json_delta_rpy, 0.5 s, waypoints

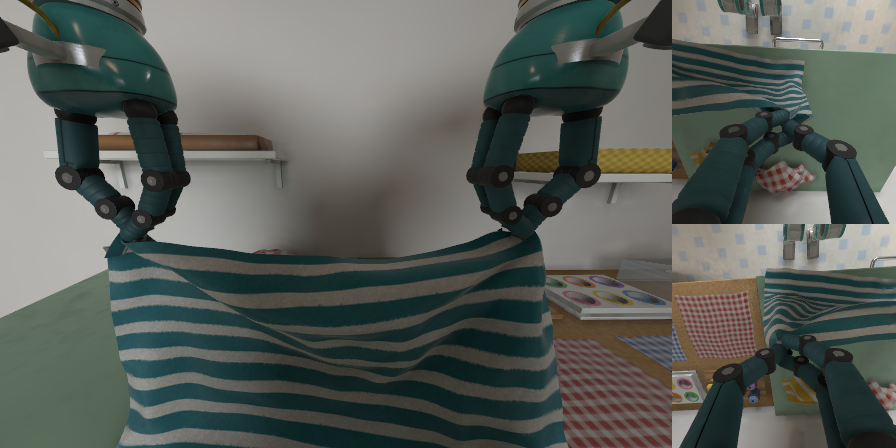R 397 -165 1049, 1 1 -100, 0 100 1, 0, tips 0 -6 144, 12 6 146, -12 -1 144. L 396 175 1047, 2 1 -100, 0 100 1, 0, tips 0 6 144, 12 -2 146, -12 5 144. Base. Head 0 14. Camera 202 0 1095, 97 0 -25, 0 -100 0

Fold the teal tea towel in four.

{"right": {"position": {"x": 44.0, "y": 0.0, "z": -35.1}, "rotation": {"roll": -0.1, "pitch": -2.3, "yaw": 0.0}, "thumb": {"thumb_x": 0.0, "thumb_y": 18.9, "thumb_z": -10.8}, "index": {"index_x": 0.0, "index_y": -16.1, "index_z": -7.4}, "middle": {"middle_x": 0.0, "middle_y": -10.5, "middle_z": -5.9}}, "left": {"position": {"x": 43.8, "y": 0.1, "z": -34.3}, "rotation": {"roll": 0.1, "pitch": -2.8, "yaw": 0.0}, "thumb": {"thumb_x": 0.0, "thumb_y": -17.7, "thumb_z": -10.1}, "index": {"index_x": 0.0, "index_y": 15.8, "index_z": -8.0}, "middle": {"middle_x": 0.0, "middle_y": 10.4, "middle_z": -6.3}}, "base": {"forward": 0.1, "left": 0.2, "turn_left": 0.0}, "head": {"pan": 0.0, "tilt": 0.1}}
